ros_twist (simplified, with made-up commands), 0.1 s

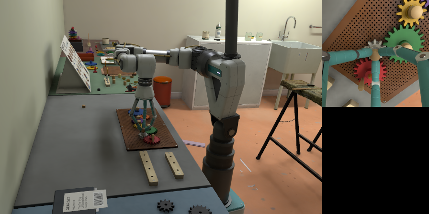R 421 -8 51, 0 0 -100, -99 -12 0, 12, tips 0 -13 198, 10 6 199, -11 7 199. Base. Camera 795 1099 625, -35 -86 -37, -93 35 6

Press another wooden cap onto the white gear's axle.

twist: {linear: {x: -0.010, y: 0.000, z: -0.024}, angular: {x: 0.00, y: 0.00, z: 0.00}}
gripper: {position: 0.000}
thumb: {thumb_x: 0.000, thumb_y: 0.000, thumb_z: 0.000}
index: {index_x: 0.000, index_y: 0.000, index_z: 0.000}
middle: {middle_x: 0.000, middle_y: 0.000, middle_z: 0.000}
cmd_vel: {linear: {x: 0.000, y: 0.000}, angular: {z: 0.00}}
